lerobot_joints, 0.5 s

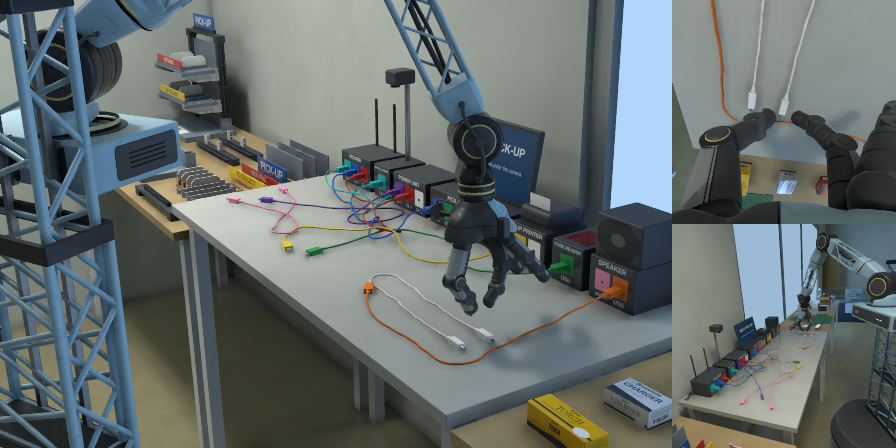R joints 64 52 1 103 -8 23 -36, 355 -600 72, -1 -6 -100, 95 -33 1, 20, tips 0 -23 176, 30 125 157, 0 20 178, -30 125 157. Torso joints 634. Base. Camera -932 -1194 705, 78 53 -33, 55 -83 -4
{"j1.pos": 63.9, "j2.pos": 52.1, "j3.pos": 1.4, "j4.pos": 102.7, "j5.pos": -8.5, "j6.pos": 22.9, "j7.pos": -36.4, "grip.pos": 13, "thumb_x.pos": 0.0, "thumb_y.pos": -23.3, "thumb_z.pos": 175.6, "index_x.pos": 30.3, "index_y.pos": 124.9, "index_z.pos": 156.9, "middle_x.pos": 0.0, "middle_y.pos": 20.1, "middle_z.pos": 177.7, "ring_x.pos": -30.3, "ring_y.pos": 124.9, "ring_z.pos": 156.8, "t1.pos": 634.2, "forward.pos": 0.0, "left.pos": 0.0, "turn_left.pos": 0.0}

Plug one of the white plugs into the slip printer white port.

{"j1.pos": 62.9, "j2.pos": 56.9, "j3.pos": 0.5, "j4.pos": 99.9, "j5.pos": -8.2, "j6.pos": 21.5, "j7.pos": -35.0, "grip.pos": 13, "thumb_x.pos": 0.0, "thumb_y.pos": -23.4, "thumb_z.pos": 175.5, "index_x.pos": 30.3, "index_y.pos": 124.8, "index_z.pos": 156.9, "middle_x.pos": 0.0, "middle_y.pos": 20.5, "middle_z.pos": 177.9, "ring_x.pos": -30.3, "ring_y.pos": 124.8, "ring_z.pos": 156.8, "t1.pos": 634.3, "forward.pos": 0.1, "left.pos": 0.0, "turn_left.pos": 0.0}
